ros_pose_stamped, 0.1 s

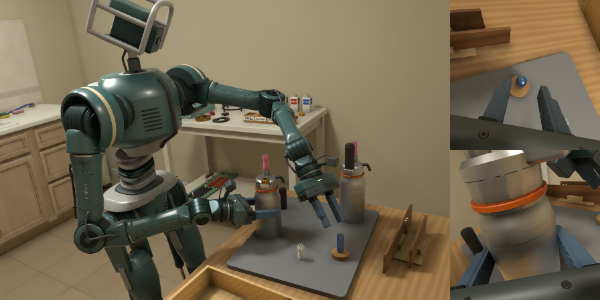R 450 34 104, 66 74 -16, 75 -66 0, 74. L 644 11 114, 55 -31 -78, -48 -88 2, 36. Base. Camera 909 -864 631, -52 79 -32, 85 53 -9
right_pose: {position: {x: 0.4496, y: 0.0339, z: 0.1035}, orientation: {x: -0.695, y: -0.313, z: -0.590, w: 0.264}}
right_gripper: {position: 0.0744}
left_pose: {position: {x: 0.6445, y: 0.0112, z: 0.1143}, orientation: {x: 0.914, y: -0.230, z: 0.323, w: 0.090}}
left_gripper: {position: 0.0363}
base: {forward: 0.0000, left: 0.0000, turn_left: 0.000}

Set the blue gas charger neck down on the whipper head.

right_pose: {position: {x: 0.4497, y: 0.0339, z: 0.1031}, orientation: {x: -0.696, y: -0.313, z: -0.589, w: 0.265}}
right_gripper: {position: 0.0657}
left_pose: {position: {x: 0.6465, y: 0.0118, z: 0.1082}, orientation: {x: 0.914, y: -0.230, z: 0.323, w: 0.090}}
base: {forward: -0.0001, left: 0.0000, turn_left: 0.000}
